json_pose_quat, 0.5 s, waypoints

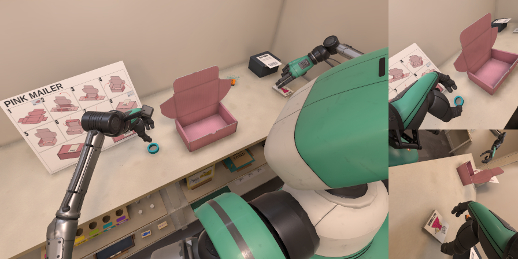R 577 -446 59, 45 4 -89, -9 100 0, 76, tips 15 1 124, 24 92 126, 6 93 125, -10 40 66, -21 39 59. L 507 247 165, -7 -25 -97, -94 34 -1, 39, tips 15 -20 124, 24 -74 125, 6 -74 125, -10 -40 66, -21 -39 60. Base. Camera 61 274 678, 58 -25 -77, -45 -89 -5
{"right": {"position": [0.577, -0.446, 0.059], "rotation": [0.229, -0.042, 0.972, 0.012], "gripper": 0.076, "thumb": [0.015, 0.001, 0.124], "index": [0.024, 0.092, 0.126], "middle": [0.006, 0.093, 0.125], "ring": [-0.010, 0.040, 0.066], "little": [-0.021, 0.039, 0.059]}, "left": {"position": [0.507, 0.247, 0.165], "rotation": [0.102, 0.570, -0.811, 0.080], "gripper": 0.039, "thumb": [0.015, -0.020, 0.124], "index": [0.024, -0.074, 0.125], "middle": [0.006, -0.074, 0.125], "ring": [-0.010, -0.040, 0.066], "little": [-0.021, -0.039, 0.060]}, "base": [0.000, 0.000, 0.000]}

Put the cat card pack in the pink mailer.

{"right": {"position": [0.578, -0.447, 0.029], "rotation": [0.071, 0.041, 0.997, 0.010], "thumb": [0.015, 0.002, 0.124], "index": [0.024, 0.093, 0.126], "ring": [-0.010, 0.040, 0.067]}, "left": {"thumb": [0.015, -0.019, 0.124], "ring": [-0.010, -0.041, 0.066]}}
